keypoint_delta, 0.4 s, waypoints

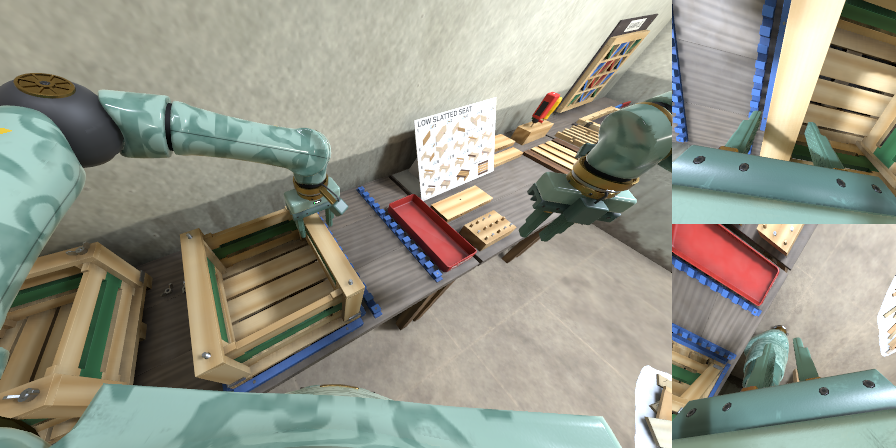R 394 351 268, 0 100 0, 96 0 -27, 26. L -50 433 349, 0 100 0, -88 0 -48, 62. Base. Camera 1433, 0 77 64, 100 0 0

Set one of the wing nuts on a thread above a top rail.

R458506528466499506534499495 L481466497497500505502500495 B500500500
